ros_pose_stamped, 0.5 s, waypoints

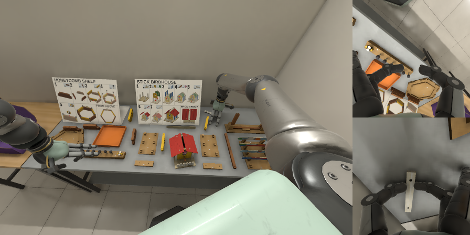R 599 -550 2, 0 0 -100, -73 69 0, 12, tips 0 -18 128, 23 98 133, 0 12 130, -23 98 133. L 492 291 164, 0 0 -100, -18 98 0, 28, tips 0 24 129, 23 -103 129, 0 -22 130, -23 -101 131. Base. Camera 128 -32 680, 62 -26 -74, -39 -92 0
right_pose: {position: {x: 0.5985, y: -0.5498, z: 0.0023}, orientation: {x: 0.395, y: -0.919, z: -0.001, w: 0.000}}
right_gripper: {position: 0.0122}
right_thumb: {thumb_x: 0.0000, thumb_y: -0.0175, thumb_z: 0.1284}
right_index: {index_x: 0.0230, index_y: 0.0975, index_z: 0.1334}
right_middle: {middle_x: 0.0000, middle_y: 0.0123, middle_z: 0.1298}
right_ring: {ring_x: -0.0230, ring_y: 0.0978, ring_z: 0.1334}
left_pose: {position: {x: 0.4923, y: 0.2906, z: 0.1638}, orientation: {x: -0.093, y: 0.996, z: 0.000, w: 0.001}}
left_gripper: {position: 0.0276}
left_thumb: {thumb_x: 0.0000, thumb_y: 0.0236, thumb_z: 0.1289}
left_index: {index_x: 0.0230, index_y: -0.1026, index_z: 0.1291}
left_middle: {middle_x: 0.0000, middle_y: -0.0217, middle_z: 0.1303}
left_ring: {ring_x: -0.0230, ring_y: -0.1012, ring_z: 0.1305}
base: {forward: 0.0000, left: 0.0000, turn_left: 0.000}

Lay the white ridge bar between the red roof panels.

right_pose: {position: {x: 0.5989, y: -0.5495, z: 0.0031}, orientation: {x: 0.391, y: -0.920, z: 0.001, w: -0.002}}
right_gripper: {position: 0.0000}
right_thumb: {thumb_x: 0.0000, thumb_y: -0.0145, thumb_z: 0.1277}
right_index: {index_x: 0.0230, index_y: 0.0915, index_z: 0.1384}
right_middle: {middle_x: 0.0000, middle_y: 0.0072, middle_z: 0.1279}
right_ring: {ring_x: -0.0230, ring_y: 0.0918, ring_z: 0.1384}
left_pose: {position: {x: 0.4922, y: 0.2908, z: 0.1638}, orientation: {x: -0.093, y: 0.996, z: -0.001, w: 0.001}}
left_gripper: {position: 0.0277}
left_thumb: {thumb_x: 0.0000, thumb_y: 0.0241, thumb_z: 0.1289}
left_index: {index_x: 0.0230, index_y: -0.1019, index_z: 0.1297}
left_middle: {middle_x: 0.0000, middle_y: -0.0214, middle_z: 0.1302}
left_ring: {ring_x: -0.0230, ring_y: -0.1036, ring_z: 0.1281}
base: {forward: 0.0001, left: -0.0001, turn_left: 0.000}
